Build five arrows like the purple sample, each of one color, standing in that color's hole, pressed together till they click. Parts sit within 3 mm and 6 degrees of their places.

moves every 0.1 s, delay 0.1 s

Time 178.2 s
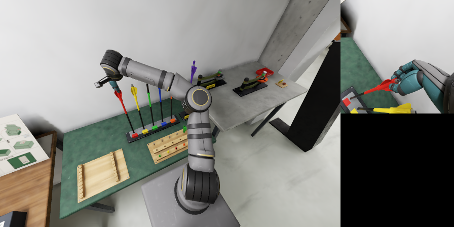C549 R439601374503600504441499581006t514529604i521549605m506546605e527578331

hold
hold
Rt500505499i499497499m500498499
Rt500500501i500499500m500499500
Rt500499500i500501500m500501500
Rt500499500i500502500m500502500
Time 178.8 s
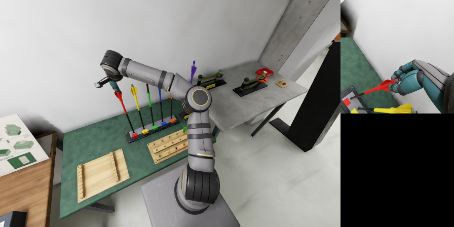C549 R439602374503600504441499581008t514527605i521550605m506546606e527578331

Rt500499499i500503500m500503500
Rt500498500i500503500m500503500
R501500500t500492500i500508500m500512500
Rt499493500
hold
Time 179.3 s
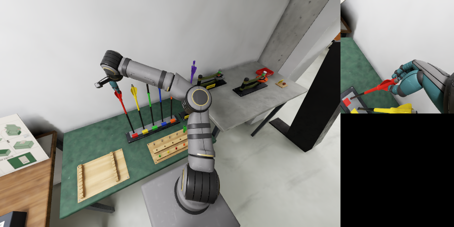C549 R439602374503600504441499581016t514525605i521554605m506552606e527578331

Ri499502500
hold
Rm499500500
R500496500
R500491500
R502479497
R506464491500501500500
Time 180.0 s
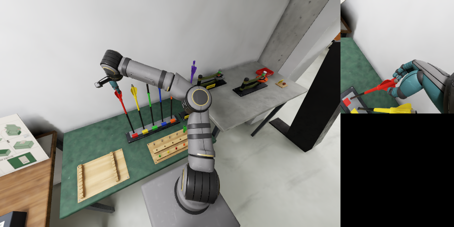C549 R439601374503600504441499581027t513519605i520559605m505560606e527578331

R513461477e506484490
R521472460499502500500e522486490
R530490449499502500500e538491491
R538505447499502500500e548496490
R544518457499502500500e553505492
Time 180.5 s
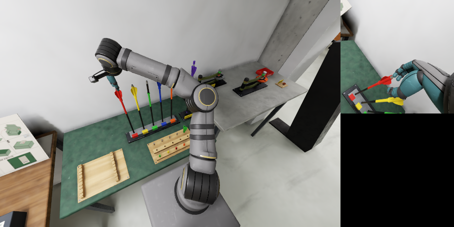C549 R445590363503600503443499582027t513519605i520559605m505560606e532573327

R549531474499502500500e556515494
R551540493499502500500e555524495
R551546508499502500500
R550548516499502500500
R548549519499502500500
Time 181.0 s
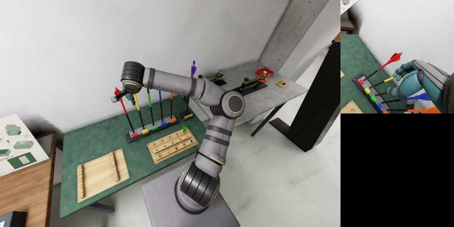C549 R464601353502600503445498583027t513519605i520559605m505560606e554578325

R548549520499502501500e544536486
R547550520499502500500
R547550520499502500500
R546550519499502500500
R546550519500502500500
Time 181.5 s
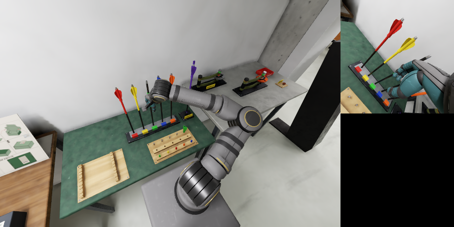C549 R483622361502600502447499585027t513519605i520559605m505560606e572592318

R546550519500502500500e528533473
R546551519500502500500
R545551518499502500500
R545552518499502500500
R545552517499502500500
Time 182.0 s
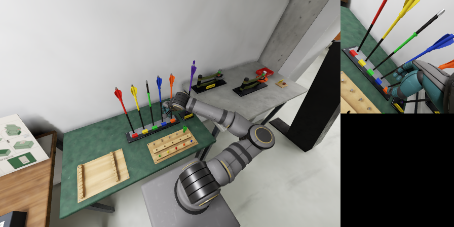C549 R500641368501600502449499586027t513519605i520559605m505560606e584605307

R545552517500502500500e512528474
R545552517500502500500
R543553517500503500500
R540556516
R534559514500502500500e501525489
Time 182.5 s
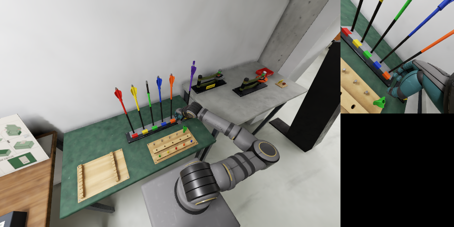C549 R518662376501600501452500588027t513519605i520559605m505560606e589616297

R524564510500502500500e497529495
R514558506e496528497
R506544502499502500500e496521499
R501526500
R500512500
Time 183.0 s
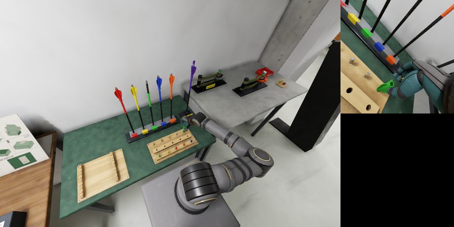C549 R530688380500600500454500589027t513519605i520559605m505560606e588626295

R499505500500500500500
R500501501
hold
hold
Rt500503500i500498500m500496500
Rt500505500i500495500m500494500
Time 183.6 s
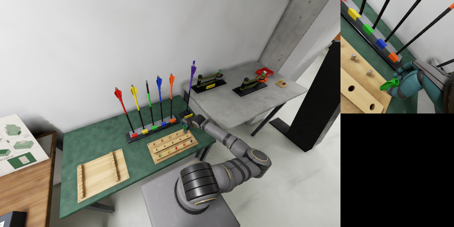C549 R530691380500600500455500589027t513519605i520559605m505560606e587627295

Rt500505500m500494500
Rt500505500i500495500m500494499
Rt500504500i500495500m500494500
Rt500504500i500495500m500494500
Rt500504500i500495500m500495500
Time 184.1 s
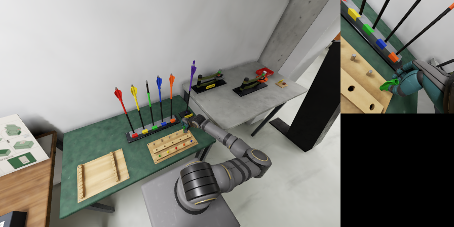C549 R530691380500600500455500589014t513526605i520553605m505551605e588627295

Rt500505500i500495500m500494500
Rt499500500i500495500m500499500
Rt500506498i500498499m500498498
Rt501511496i499497498m500496497
Rt502516494i499495497m500493496
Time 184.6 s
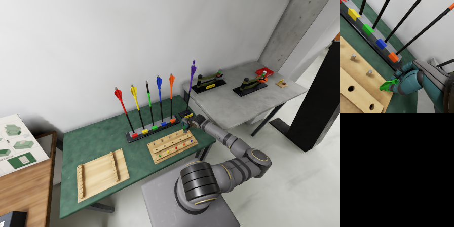C549 R530691380500600500455500589008t513527605i520548606m505547606e588627295

R500499500t501514495
R500493500i498493498
R500485500
R499473501
R499462500
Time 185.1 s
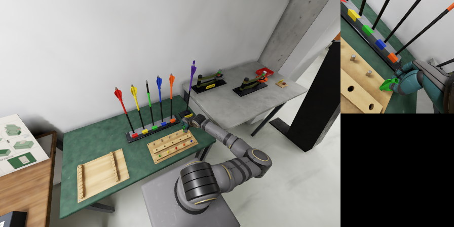C549 R530689380500600500455500589006t513530604i520550606m506547605e588626295

R496449499e504478500
R492439498500501500500e504475500
R483434495e501474505
R475433493500501500500e500472508
R468435490e497473514
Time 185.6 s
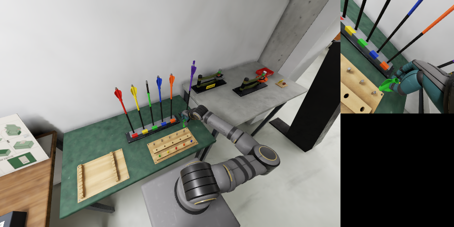C549 R528669380500600500456500590006t513530604i520550606m506547605e589617295

R465436490500501500500e494471516
R465437490i499492497e491470519
R466437490500501500500e489471520
R467436489
R467436489500501500500
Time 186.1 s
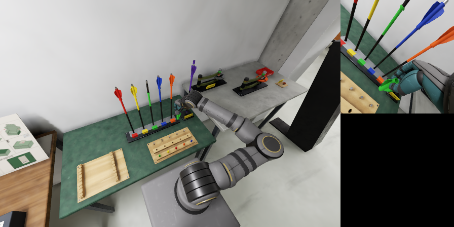C549 R515642375500600500457500590006t513530604i520549605m506547605e587605302

R468435490
R469434490e479466519
R470434490500501501500e477468518
R471434490e475468516
R472434490500502501500e473466514
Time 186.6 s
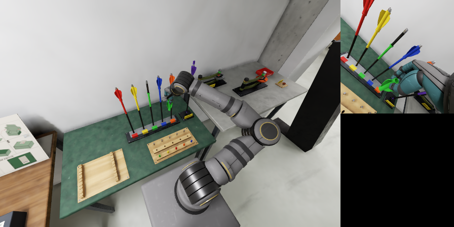C549 R502616371500600500458500591005t513530604i520549605m506547605e580591309

R472434490e470464512
R472433492e466464511
R470435496500501500500e461464510
R467443509
R463455525
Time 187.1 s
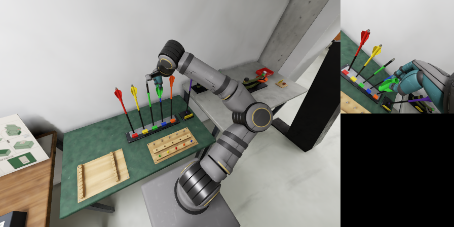C549 R490588367500600500460500592005t513530604i520549605m506547605e567577314

R463474543500501500500
R465490553e446492523
R474501548e457501521
R482505536501501500500
R491504521
